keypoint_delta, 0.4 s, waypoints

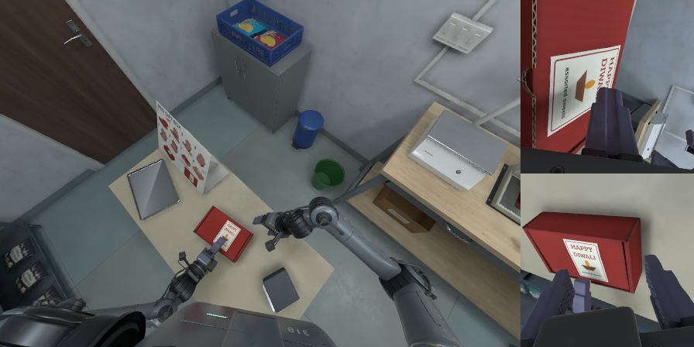R 13 729 55, -51 86 3, 75 45 -49, 70. L -170 808 -1, 48 49 73, 27 -87 41, 0. Base. Head 9 69. Camera 916, 0 93 36, 100 0 0

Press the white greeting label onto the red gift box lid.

R501501500498498499498499499 L545485566484550474476550462 B500500500 E500500
